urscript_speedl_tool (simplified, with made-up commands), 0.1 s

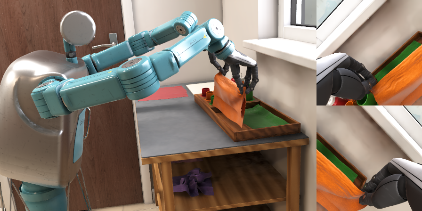R 253 279 1068, 5 100 1, 99 -5 14, 0, tips 15 40 126, 22 50 126, 6 50 125. L 207 260 1276, 4 100 0, -99 4 -15, 0, tips 16 -61 116, 22 -63 124, 4 -56 122. Base. Camera 442, -2 28 96, 100 9 0

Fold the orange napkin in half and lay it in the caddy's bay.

right: speedl(in_tool([-0.003, 0.025, 0.027, 0.00, 0.00, 0.00]), a=5)
right: rq_move(255)
right: set_thumb([0.000, 0.000, 0.000])
right: set_index([0.000, 0.000, 0.000])
right: set_middle([0.000, 0.000, 0.000])
left: speedl(in_tool([0.002, -0.027, 0.031, 0.00, 0.00, 0.00]), a=5)
left: rq_move(255)
left: set_thumb([0.000, 0.000, 0.000])
left: set_index([0.000, 0.000, 0.000])
left: set_middle([0.000, 0.000, 0.000])
set_base([0.000, 0.000, 0.00])
